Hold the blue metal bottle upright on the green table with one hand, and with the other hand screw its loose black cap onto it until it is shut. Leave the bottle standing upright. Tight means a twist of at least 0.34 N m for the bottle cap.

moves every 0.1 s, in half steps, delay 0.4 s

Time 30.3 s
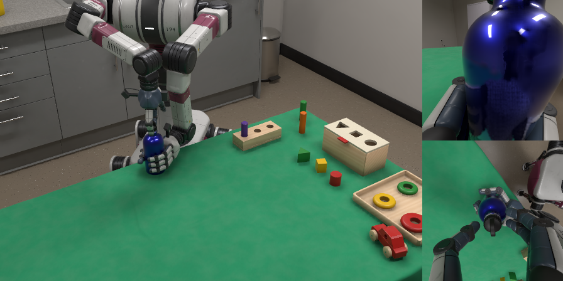C532 R449729645500600500497500600047t500467645i523532646m500532646r477601631e389652695 L445761636455505411411500545024t500538643i523497645m500496645r477494646e472680674

R496500504501384498500
R495500502501384498500
R494502499500384500500
R494502499500384500500
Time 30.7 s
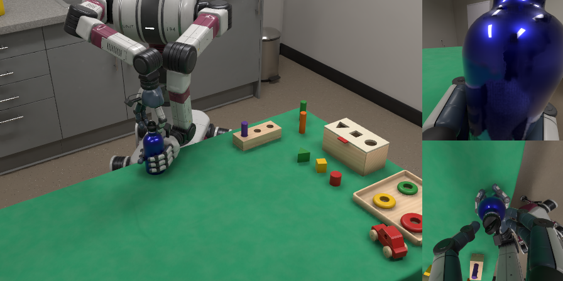C532 R448729646500600500423500564047t500467645i523532646m500532646r477601631e388655695 L445761636455505411411500545024t500538643i523496645m500496645r477495645e472680674

R496500500500384500500
R496500498500386500500
R496500498500398500500
R496500498501416498500
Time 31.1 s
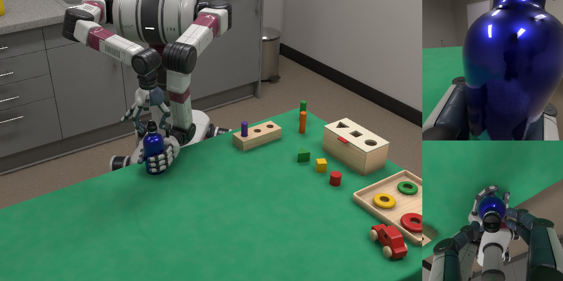C532 R447729647500600500401500484047t500467645i523532646m500532646r477601631e385658694 L445761636455505411411500545024t500538643i523496645m500496645r477495645e472680674

R496500498501450498500
R499500497500482500500
hold
hold
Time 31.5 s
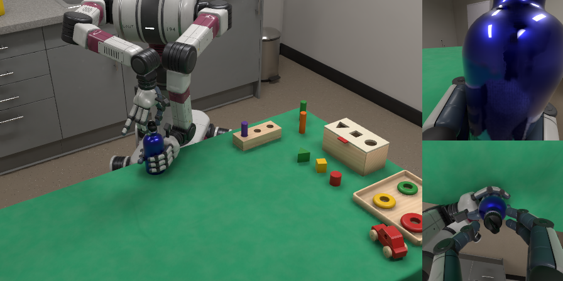C532 R446729647499600500443500418047t500467645i523532646m500532646r477601631e384660694 L445761636455505411411500545024t500538643i523496645m500496645r477495645e472680674

hold
R499500502500502500500t500508500i500492500m500492500r500502498
R500500500500506500500t500512500i500489500m500488500
R500500500500508500500i500489500m500488500
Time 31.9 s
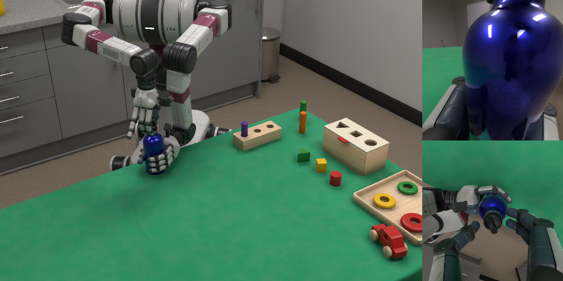C532 R446729646500600500463500407047t500467645i523532646m500532646r477601631e384661694 L445761636455505411411500545024t500538643i523496645m500496645r477495645e472680674

R502500501500506500500t500512500i500489500m500488500
R502500501500506500500t500512500i500489500m500495500
R500500500500508500500t500501499i500499500m500498499
R500500500500516500500t500509496i500496498m500490496r500501499
R500502500500526500500t500517491i500489494m500482493r500498502
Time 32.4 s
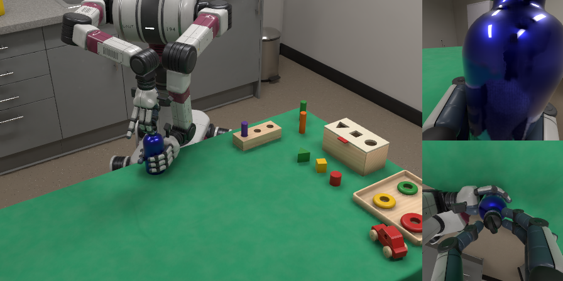C532 R446729646500600500460500408029t500476645i523523646m500523647r477600631e384661694 L445761636455505411411500545024t500538643i523496645m500496645r477495645e472680674

R502500501500548500500t500519492i500488495r500494504
R503500504500572500500i500489496r500493505
R505500503500594500500t500518493i500489496m500482494r500493505
R504500502500608500500t500520491i500487495m500480493r500493504
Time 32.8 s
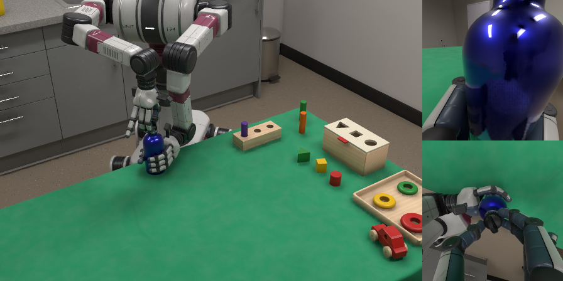C532 R446729646500600500454500411026t500478645i523519647m500522647r477600632e384661694 L445761636455505411411500546024t500538643i523496645m500496645r477495645e472680674

R504500500499614502500t500523490i500485494m500478492r500493504
R504500500499614502500t500524489i500484494r500493504
R505500498499614502500m500478492r500493504e511480505
R504500497500616500500r500493504
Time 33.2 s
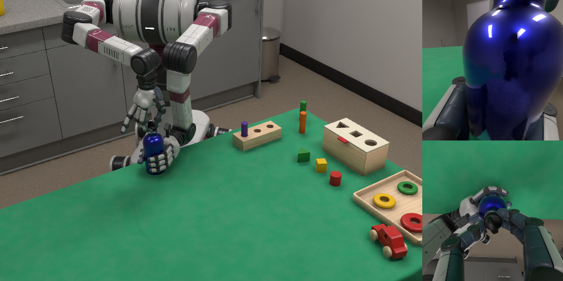C532 R447729647500600500417500444024t500480644i523517645m500521647r477593637e384659694 L445761636455505411411500546024t500538643i523496645m500496645r477495645e472680674

R503500495500616500500r500493503
R503500495499616502500
R501500494499616502500
R500500496500616500500
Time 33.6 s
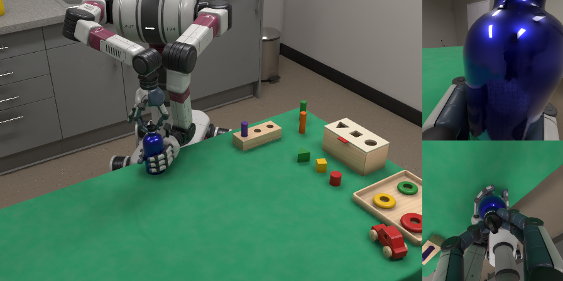C532 R448729647500600500403500523023t500480644i523517645m500521646r477585642e386657695 L445761636455505411411501545024t500538643i523497645m500496645r477495645e472679674

R496500494500614500500
R496500494502614501500
R496500496501616503500
R495500497501612503500
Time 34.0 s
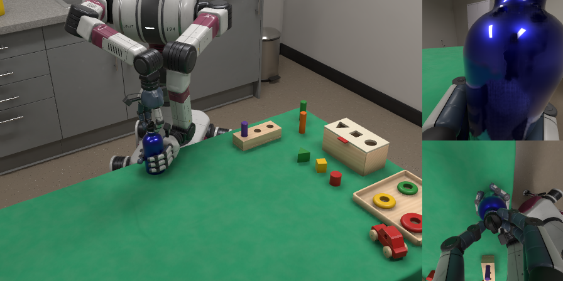C532 R449729646500600500452500588023t500480644i523517645m500521646r477578645e389654695 L445761636455505411411501545024t500538643i523497645m500496645r477495645e472679674

R495500497500596500500
R496500498500580500500
R496500500502570501500e511482505
R496500500502566501500
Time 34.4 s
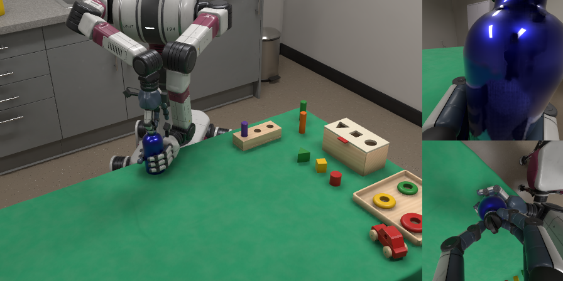C532 R449729645500600500534500594023t500480644i523517645m500521646r477578645e391652696 L445761636455505411411501545024t500538643i523497645m500496645r477495645e472680674

R496500500500558500500
R495500502500548500500
R496500503502542501500
R496500503502540501500
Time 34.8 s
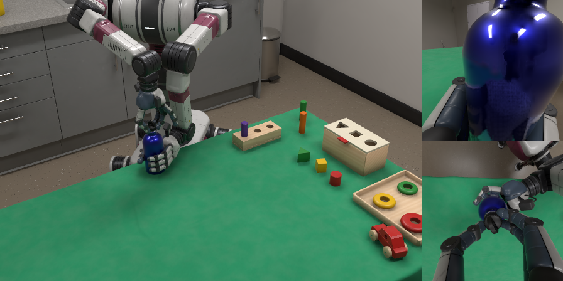C532 R448730644500600500582500557023t500480644i523517646m500521647r477578645e393649696 L445761636455505411411501545024t500538643i523497645m500496645r477495645e472680674

R497500501501530503500
R497500501500522500500
R500500500500498500500 L500500500500500500500
hold
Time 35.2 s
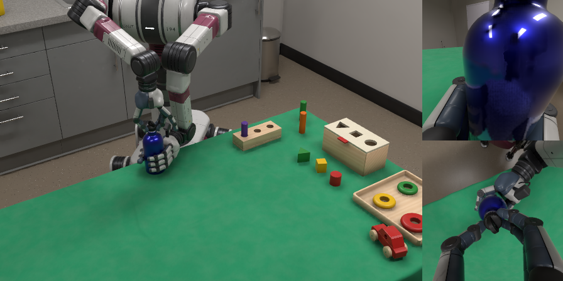C532 R447730644501600500597499523023t500480644i523517645m500521647r477578645e394647697 L445761636454504411411501546024t500538643i523497645m500496645r477495645e472680674

hold
hold
hold
R500498500500502500500t500520492i500487496m500480493
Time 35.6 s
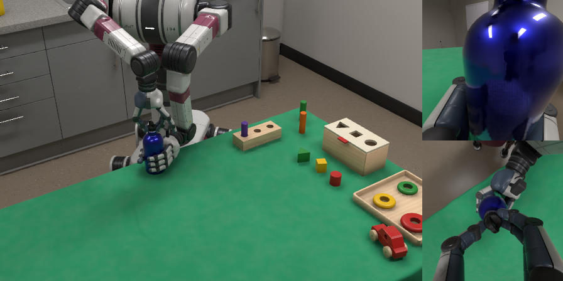C532 R447730644501600500599499511023t500481644i523517645m500521647r477578645e394646697 L445761636453504412412502547024t500538643i523497645m500496645r477495645e472680674

Rt500508497i500494498m500491497
R500496500t500499500i500501500m500501500
Rt500498500i500502500m500502500
R500492500t500497500i500503500m500503500
R500486500t500497500i500504500m500503500
R499474502t500489500i500512500m500509500r500510495
R497464501t500481500i500520500m500517500r500517491
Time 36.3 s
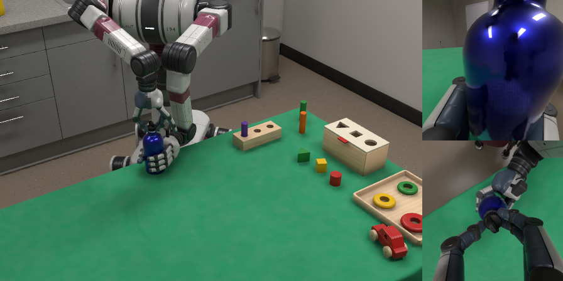C532 R447729644501600500599499514025t500479644i523517646m500522647r477578645e394646697 L445761636453504412412501547024t500538643i523497645m500496645r477495645e472680674

R496456500t500475500i500525500m500522499r500515492
R492452503i500519500r500513491 L503498499500498500500i500513495m500517491r500515493
R489450504m500510500r500510492 L516492490500494500500
R487452504t500494500m500504500r500508493 L536486478500488500500
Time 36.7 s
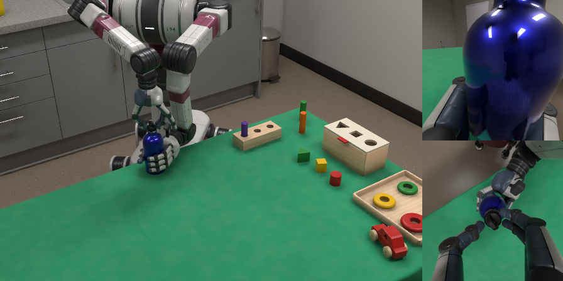C532 R447726644500600500599500513033t500475645i523523646m500526647r477579644e394644698 L445761636454504411411501546024t500538643i523497645m500496645r477495645e472680674

R483458503 L564484463500480500500
R482468504r500503498 L585488451502474501500
R482476504 L604492441502470501500e552486481
R485482503 L614492434500466500500
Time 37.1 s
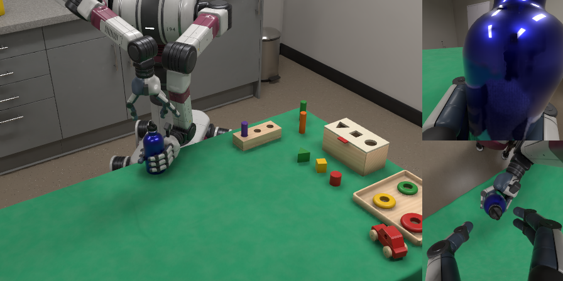C532 R446716644501600500599499513076t500453645i523546646m500547646r477597634e392639700 L447760635456504411410501545024t500538643i523496645m500497644r477495645e472679674

R487488503 L616494431500464500500i500514493m500516493
R492492503 L617496429502464501500
R495496502 L618498430502464501500
L618500430502464501500e550498494
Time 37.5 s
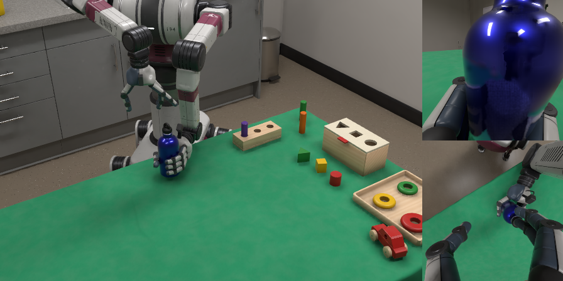C532 R442709645501600500599499513080t500451645i523547646m500548647r477603629e388634702 L464758625472505404404501528023t500538643i523496645m500497644r477495645e481676670

R500500500 L618502432502462501500
L618504432500462500500
L618506432503464499500
L616506431503466499500
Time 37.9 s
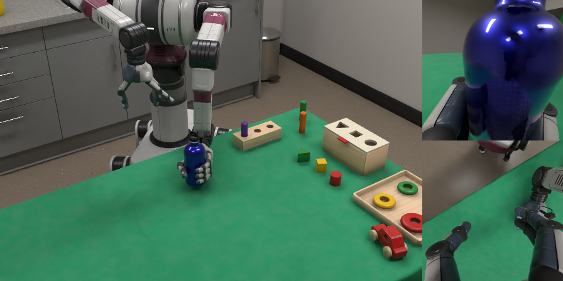C532 R440707646501600500599499513080t500451645i523547646m500548647r477603629e386633702 L489757610497504400400500503024t500538643i523497645m500497644r477495645e495675667

L603506438502468501500
L586510449502472501500
L562510462502478501500
L543510473502486501500
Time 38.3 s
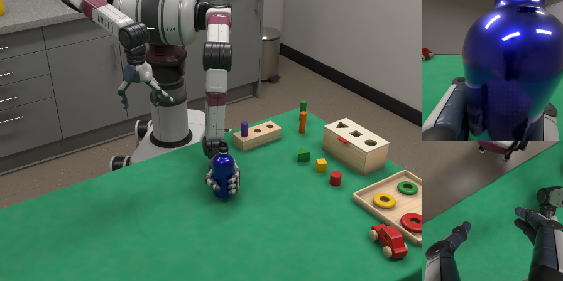C532 R440707646500600500599500513080t500451645i523547646m500548647r477603629e386633702 L515758595523505403403500477024t500538643i523497645m500497644r477495645e505677667

L526510484500492500500
L513508491500494500500
L504506497
hold
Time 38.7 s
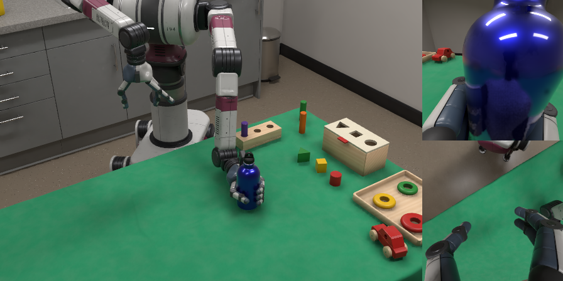C532 R440707646500600500599500513080t500451645i523547646m500548647r477603629e386633702 L534760584542505409409500458024t500538643i523497645m500497644r477495645e512683667

hold
hold
L499502502t500488499i500510496m500513494r500511495
Lt500496500i500503499m500505498r500504499
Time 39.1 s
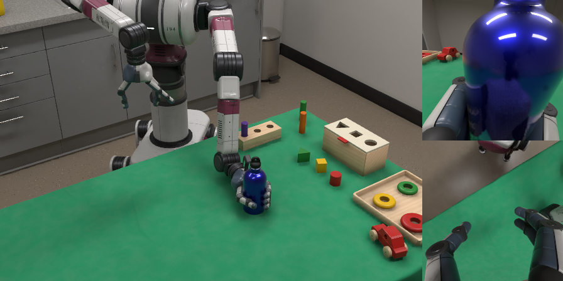C532 R440707646500600500599500513080t500451645i523547646m500548647r477603629e386633702 L538761582546505412411500454024t500538643i523497645m500497644r477495645e512686668

L498502504t500501500i500499500m500499500r500499500
Lt500502500i500498500m500498500r500498500
L498500504t500502500i500498499m500498499r500498499
L498500504t500503500i500498499m500498499r500498499
L498500504t500512501i500485500m500480500r500480500
L498500504t500520501i500463501m500458500r500459500
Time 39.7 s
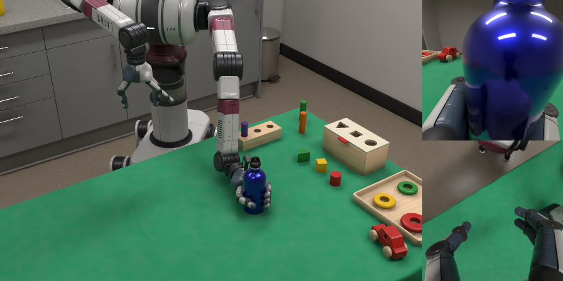C532 R440707646500600500599500513080t500451645i523547646m500548647r477603629e386633702 L538761582546505411411500454029t500541643i523494645m500494645r477493646e512686668

L495500509t500534498i500453500m500457501r500458500
L491498518t500526501i500465502m500461501r500462500
L481496533t500515501i500467500m500473501r500474500
L474494547t500504502i500479501m500478501r500478501e485476495
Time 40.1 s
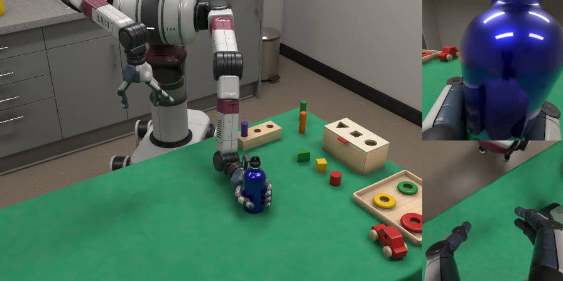C532 R440707646500600500599500513080t500451645i523547646m500548647r477603629e386633702 L537761583546505411411500454045t500547644i523487645m500484645r477483646e512686668

L467490562t500503500m500486500e480470495
L462486570i500491499m500492499r500491499
L461480572t500502499i500495499r500497499
L464480571t500499500i500496499
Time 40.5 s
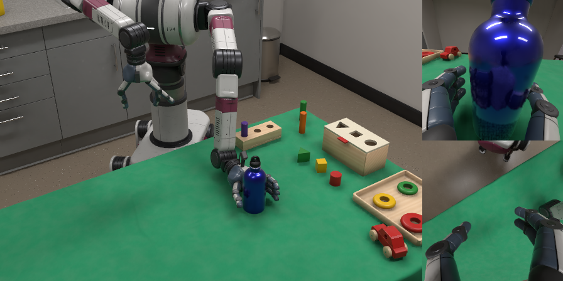C532 R440707646500600500599500513080t500451645i523547646m500548647r477603629e386633702 L534761588546506411411500454119t500575645i523440648m500438647r477438647e512683667

L470480559t500499500m500499500r500499500
L477482542
L486490522
hold
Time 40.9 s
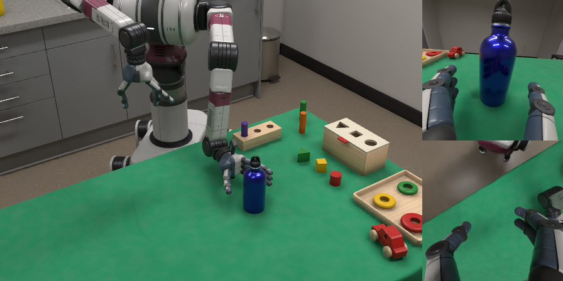C532 R440707646500600500599500513080t500451645i523547646m500548647r477603629e386633702 L527758603546506411411500454126t500576645i523427647m500427647r477427646e508676666

hold
L500500500
hold
hold
